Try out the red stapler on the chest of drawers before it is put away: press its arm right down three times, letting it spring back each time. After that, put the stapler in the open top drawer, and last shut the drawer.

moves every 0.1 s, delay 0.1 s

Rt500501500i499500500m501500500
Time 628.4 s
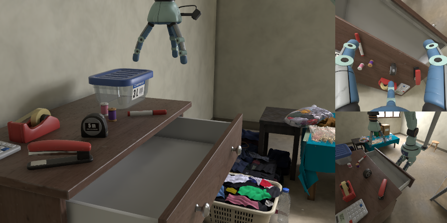C516 R498532502500600500462500407142t500418647i571541647m429541647e580459475

R499500499500501500500t500512500i490494500m510494500
R497501497499504500500
R493503494498508501500t500511499i491495499m509495499
R490504491496511501500t500507499i491495499m509495499
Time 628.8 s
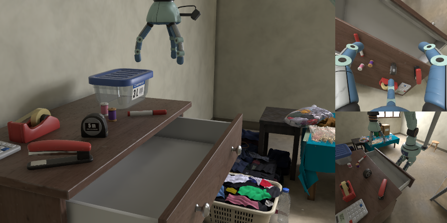C516 R497532501500600499458499409125t500429647i561535647m439535647e579459475

R487505488495514501500t500506500i490495500m510495500
R485506486495516502500t500505500i490494500m510494500
R484505484495517502500t500505500i489494500m511494500
R484506484495518502500t500507500i490494500m510494500
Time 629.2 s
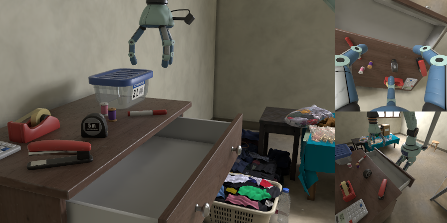C516 R492534497498600493442493419106t500436647i552530647m448530647e576462475

R484506485495518502500t500508500i490494500m510494500
R484505485494517502500t500509500i490494500m510494500
R484506485494517502500t500509500i490494500m510494500
R484506485495518502500t500509500i490494500m510494500
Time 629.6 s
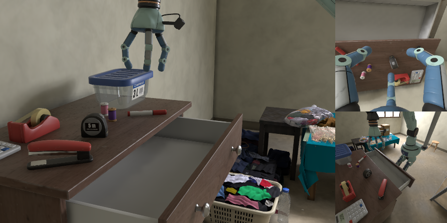C516 R483537489492599486421485441079t500447646i538522647m462522647e572465475

R484506485495518502500t500510500i490494500m510494500
R484506485494518502500t500512500i489494500m510494500
R484506485494518502500t500512500i489494500m511494500
R485506484495517502500t500512500i489494500m511494500
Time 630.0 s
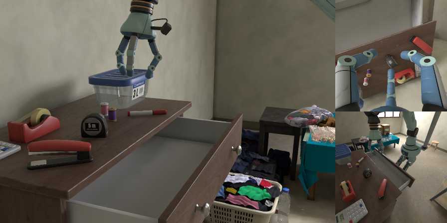C516 R476540482485597482408479467052t500460647i526515647m473515647e570467474

R485506484495517502500t500512500i489494500m511494500
R484506485495518502500t500512500i491494500m510494500
R484506485495518502500t500512500i495497500m505497500
R484505484495517503500t500512500i497498500m504498500
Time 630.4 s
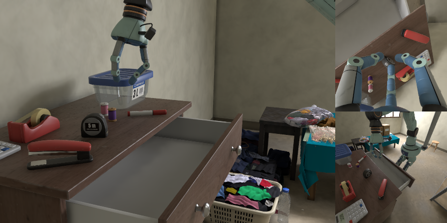C516 R469542475477595480403476494024t500475647i515509647m485509647e568469472

R484505484494517503500t500503498i494496497m506496497
R484506485494518502500t500511494i483490490m517490490
R484506485495518502500t500504498i494497497m505497497
R484506484495518502500t500512496i489494493m511494493
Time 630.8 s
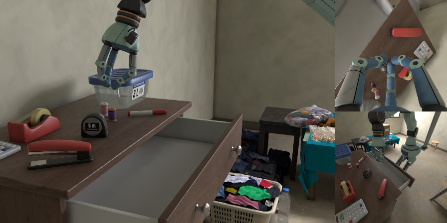C516 R462545468469593479406474523002t500486643i506502643m494502643e566470469

R485506484495517502500t500515493i481491486m519491486
R485506484495517502500t500516491i479490484m521489484
R484506484495518502500t500493503i505504503m495504503
R484506484494518502500t500494503i504503502m496503502
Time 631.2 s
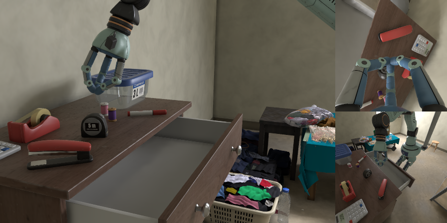C516 R454547461462591482416474549000t500491642i505501642m495501642e564472466

R484506484494518502500t500495504i508505504m492506504
R484505484495518502500i506504503m494504503
R485506484495517502500i504503502
R484506484495517503500m499501501
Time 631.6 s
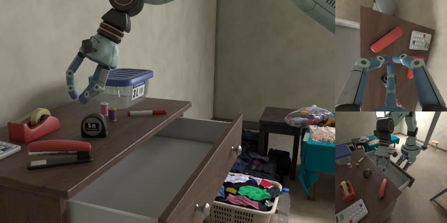C516 R447550454455588486434477571012t500485646i512506646m487507646e561475462

R484506484495518502500
R484506484495518502500i499500500m501500500
R485505484495517502500
R487505487496515502500
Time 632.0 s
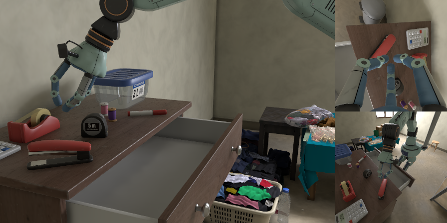C516 R440553447449586492456482588013t500485647i513507646m487507647e557480457

R490504490497511502500
R493502493498508501500
R496501496
R498501498499501501500
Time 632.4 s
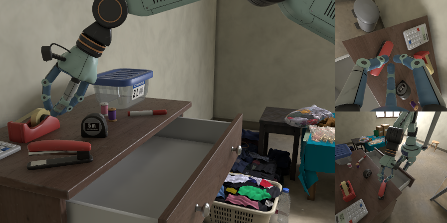C516 R436554443448585497470485594012t500485647i512507646m488507647e554485453

R500500500
R501500501500500500500
hold
hold
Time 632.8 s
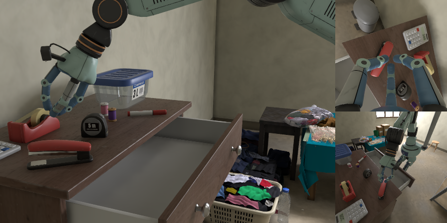C516 R436554443447585497471486595012t500485647i512507646m488507647e554485453

R497502499
R494506499
R489512497
R484517496500501499500
R483521496
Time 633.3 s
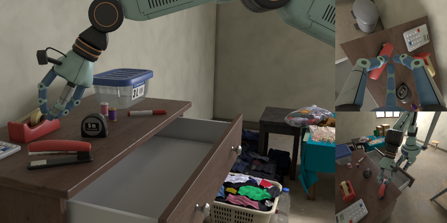C516 R434556443447585497471486595012t500485647i512507646m488507647e552490452

R486521497
R490519499499500500500
R494518499
R497517499
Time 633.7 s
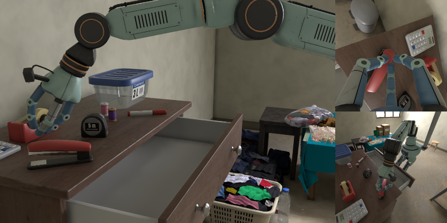C516 R428565441448586497471486595012t500485647i512507646m488507647e546506451

R499516499
R500516500
R500514500
R500510500m495500502
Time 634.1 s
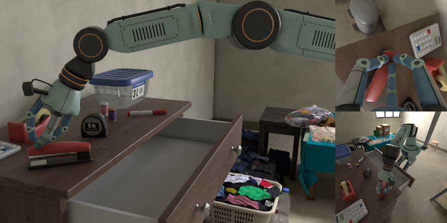C516 R426572441448585496471487595010t500485647i512507646m492507645e545509450

Rm493500503
Rm491500504
Rm489500504
Rm488500504
R499506500m487500505
R500510500m486500505
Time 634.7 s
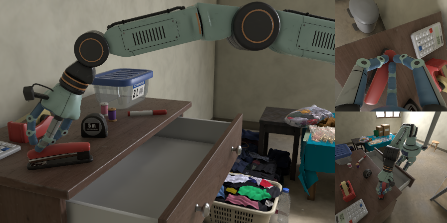C516 R426574441448585496472487595009t500486647i512507646m494507644e545510450

R500511499m484501506
Rm483501506
Rm481501507
Rm480500507
Rm478500507
R500506500m477501507
R500499500m475501508
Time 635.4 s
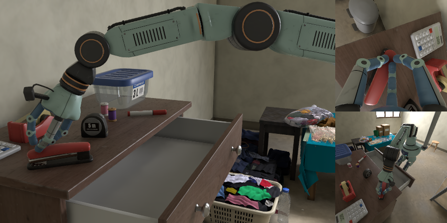C516 R426574441447585497472486595009t500486647i512507646m494507644e545510450

R500491500m474501508
R501484500m476501507
R501483500
R500488500m488500502
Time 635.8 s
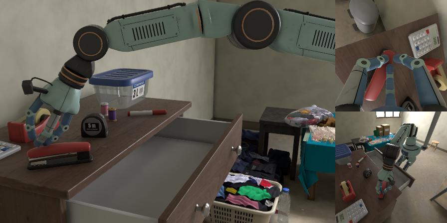C516 R426571441448585496471486595015t500486647i512507646m482506649e545509450

R500498499m495501500
R500507499m499501499
R500515500m503500499
R500521500m504499499
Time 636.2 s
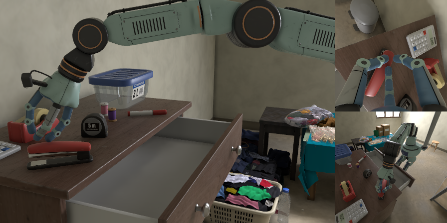C516 R426568441448585496471487595021t500485647i512507646m474508650e545508450

R500521500m504497499
R500517500m501499500
R499510499
R499502498
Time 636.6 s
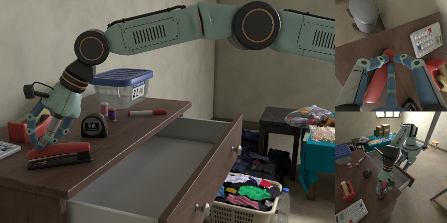C516 R427573442448585497472486595010t500485647i512507646m491506644e545509451

R499492498m489500505
R499483499m489500505
R500482500
R500487500m493500502
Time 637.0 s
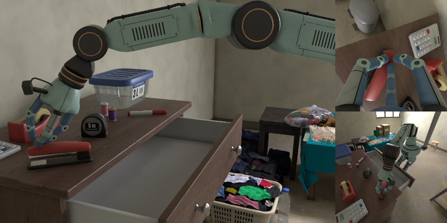C516 R426570441448585497471487595013t500486647i512507646m487507647e545509450

R500496500m497500501
R500506500m504501498
R500515500m506501498
R500520500m506500498
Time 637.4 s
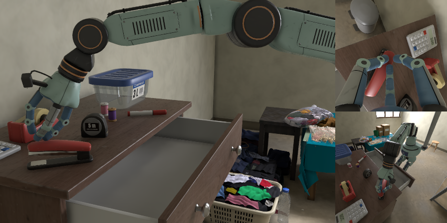C516 R426568441448585496471487595016t500486647i512507646m482507649e545508450

R499519500m503500499
R499515500
R500507500m496500501
R500499500m493500503
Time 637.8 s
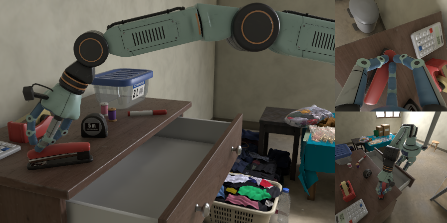C516 R426574441448585496472487595009t500485647i512507646m494507644e545510450

R500490500m491500504
R500481500m490500504
R500481500m490500504
R500487500m492500503
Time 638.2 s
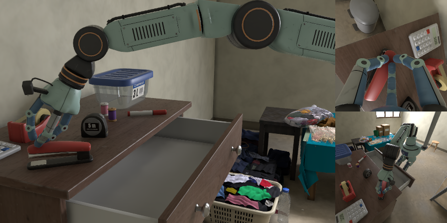C516 R426570441448585496472487595011t500485647i512507646m490507646e545509450

R500492500m499500500
Rm503500499
hold
Rm503500499
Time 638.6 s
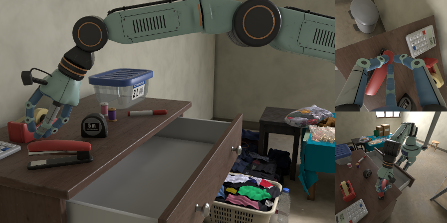C516 R426566441448585496471487595014t500485647i512507646m485507648e545508450

Rt500499500i501501500m501500499
R502500501500500499500t500487500i512507500m490506499
R505500502500500497500t500475500i522513500m479512500
R508500504500500496500t500468500i530517500m470518500
R510500505500500495500t500470500i527516500m472516500
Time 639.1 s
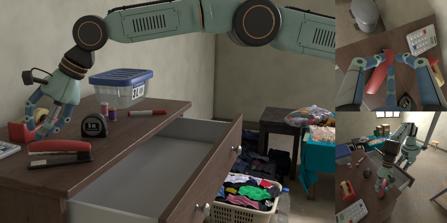C516 R427566442450587496471487595034t500474647i521512646m479512646e545507451

R511499506500500494500
R511500506500499493500
R511501506500499494500
R511501506500500494500m499501500
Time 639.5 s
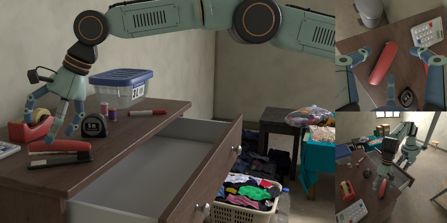C516 R432566444456590496470490595092t500445647i546527647m453527647e546507452

R510500506499500494500
R509503505499500493500
R507506504500499495500
R505510502
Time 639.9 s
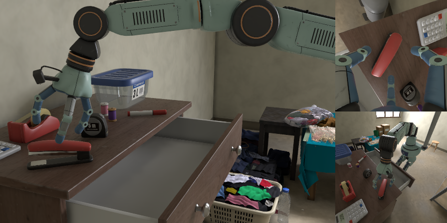C516 R437567446466594495469494595096t500444647i548528646m452528647e545509453

R504512501500500499500
R502515501
R500514500
R500513500
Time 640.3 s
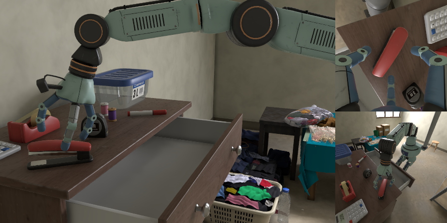C516 R438572447468595495468494595096t500444647i548528646m452528647e545508454

R500509500
hold
hold
hold
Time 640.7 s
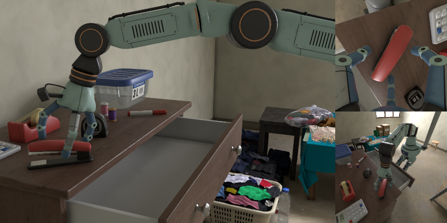C516 R438576447468595495468494595096t500444647i548528646m452528647e545509454

Rt500515500i489494500m511494500
Rt500522501i486492501m514492501
Rt500521500i487492500m514492500
Rt500519499i488493500m513493500
Ri488493500m512493500
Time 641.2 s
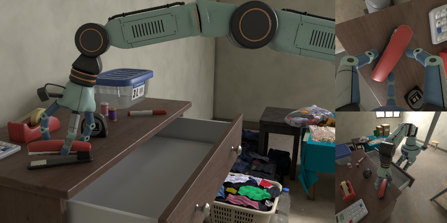C516 R438576447468595495468494595065t500463648i537521647m463521647e545509454

Rm509495500
Rt500510498i489492499m508495499
Rt500515497i488490497m510492498
Rt500520495i487487496m511490497
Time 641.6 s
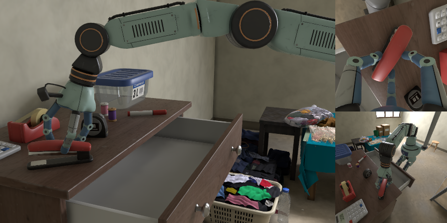C516 R438576447468595495468494595047t500470648i528518648m473517648e545509454

Rt500523492i487484493m511488495
Rt500526489i489482493m510486494
Rt500528487i491480493m508485494
R500500501
R500495501
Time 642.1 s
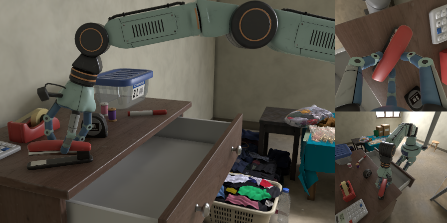C516 R439576447468595495468495595042t500472648i524518648m476517647e545509454

R501489500
R504481498
R508475496
R513475494
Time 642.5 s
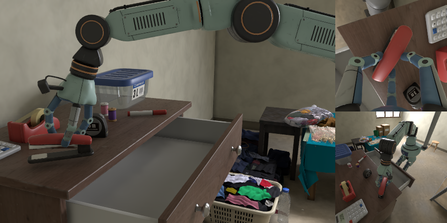C516 R440570447468595495468494595042t500472648i525518648m476517647e546505454

R517479493
R515486494
R511491496
hold
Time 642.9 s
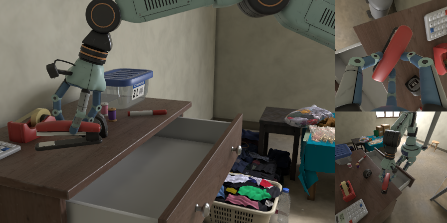C516 R445563444468595495468494595042t500472648i525517648m476517647e551491453

R502498500
hold
hold
R504499501500498500500
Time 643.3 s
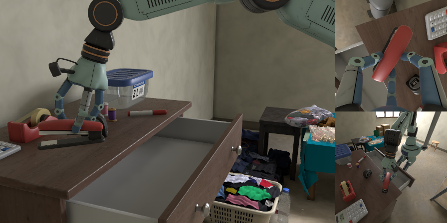C516 R447562444468595495468494595042t500472648i525517648m476517647e552489454

R509499503500495500500
R516499505500491500500
R522499507500487500500
R526499509500484500500
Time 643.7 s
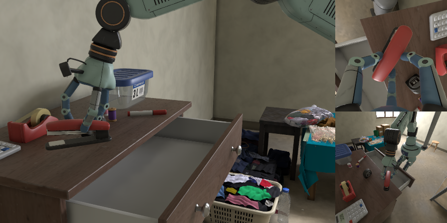C516 R452562445469595492458494591042t500472648i525517648m476517647e555484455

R529499510500482500500
R531499510500482499500
R532499510500482499500
R531499510500481499500
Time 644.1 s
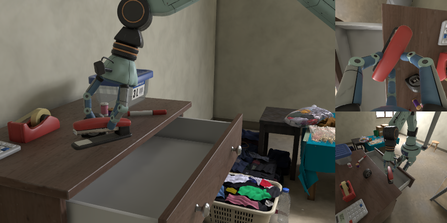C516 R463562449471595485438494579042t500472648i525517648m476517647e563473460

R531499510500481499500
R530500510500481499500
R528502509500482499500
R524507508500482499500
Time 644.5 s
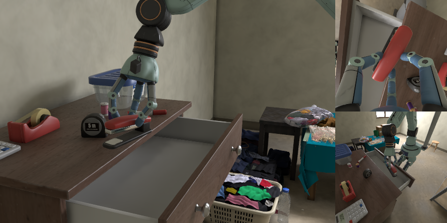C516 R478562453478595477417494555042t500472648i525517648m476517647e570465464

R520514506500483500500
R516530505500489500500
R513544504
R508552502500500499500
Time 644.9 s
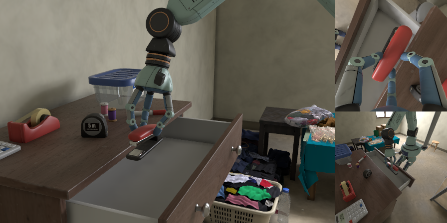C516 R487572456483595473407494537042t500472648i525517648m476517647e571464466

R503552501
R500551501
R500550501
R501544500
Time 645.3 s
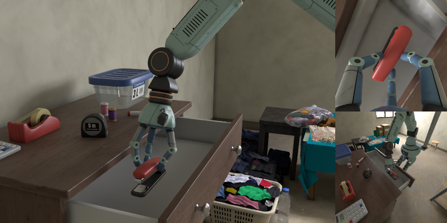C516 R488596456484595473407495537042t500472648i525517648m476517647e562474468

R501535500
R500524500
R500516501
R500512500
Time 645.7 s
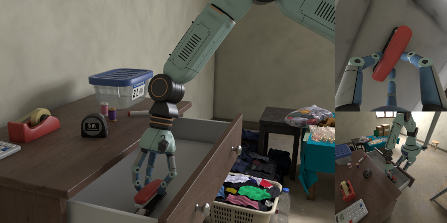C516 R488610456483595473408495538042t500472648i525517648m476517647e556484469

R500510500
R500505500
hold
hold
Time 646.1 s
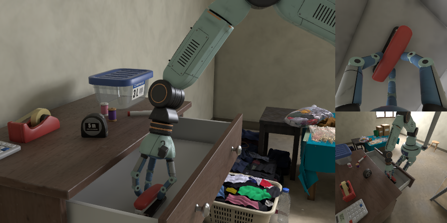C516 R488613456483595473408495538043t500472648i525518648m476517647e555487469

Rt500502499i500498499m500498500
Rt500499500i499500500m500499500
Rt500498500i502501500m498501500
R501502500t500497500i503501500m496501500
Rt500490499i509503500m490504500
Rt500479498i521508498m478509499
Rt500478498i526510497m478510499
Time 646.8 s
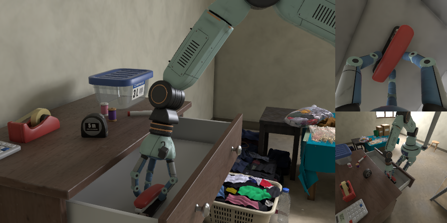C516 R488613456483595473408494538052t500467648i528521648m472520647e554487469

Rt500486499i514506498m486506499
Ri504501500m495502500
Rm500499500
hold
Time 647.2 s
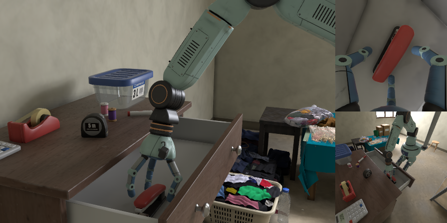C516 R489613456483595473408494538094t500446646i548528646m453528646e554487469

hold
R500494500
R500486500
R500475500502500499500
R500467499504500497500
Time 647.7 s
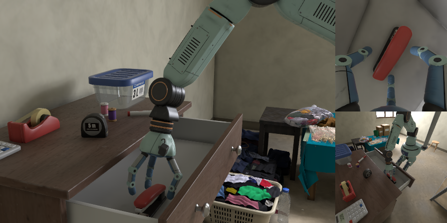C516 R489611456483595473408494538092t500446646i547527647m453527646e556485469

R500458498508500493500
R503454498512500491500
R515457498513501492500
R529467498510501494500
